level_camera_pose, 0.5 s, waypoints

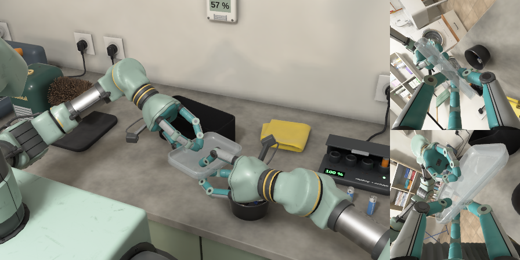R -7 563 705, -74 24 63, 19 97 -15, 12, tips 0 -15 146, 8 11 146, -10 8 147. L -31 556 782, 67 48 -58, -37 88 30, 3, tips 0 15 146, 3 -5 146, -6 -4 146. Camera 725, -3 55 84, 100 6 0
R498641426426524563519597485012t500500500i500500500m500500500 L492639445567548442463588530003t500500500i500500500m500500500

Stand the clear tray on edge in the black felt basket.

R498641426426524563519597485072t500477501i542513496m476511500 L492639445566548443463588531029t500475485i472519472m530518472
